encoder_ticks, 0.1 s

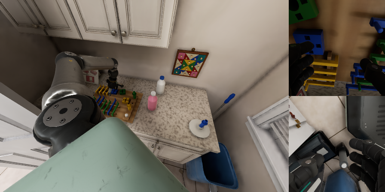R joints 12 29 -122 48 4 -17 26, 60 -326 559, -1 -1 -100, 0 100 -1, 40, tips 0 -30 145, 23 28 146, 0 28 146, -23 28 146. L joints 90 81 -120 72 -68 -8 115, 352 731 1013, -14 27 -95, -85 -52 -3, 74, tips 0 47 145, 23 -45 147, 0 -45 147, -23 -45 147. Torso joints 940. Base. Head 45 48. Camera 107 58 1665, 47 47 -74, 70 -71 0
2182,2381,657,2596,2096,1855,2349,40,0,-30,145,23,28,146,0,28,146,-23,28,146,3072,2965,687,2863,1279,1957,3356,74,0,47,145,23,-45,147,0,-45,147,-23,-45,147,940,0,0,2048,2556,2594

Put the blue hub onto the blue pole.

2181,2381,657,2595,2098,1856,2349,40,0,-30,145,23,28,146,0,28,146,-23,28,146,3038,2852,659,2664,1301,2070,3331,74,0,47,145,23,-45,147,0,-45,147,-23,-45,147,940,0,0,2048,2555,2594
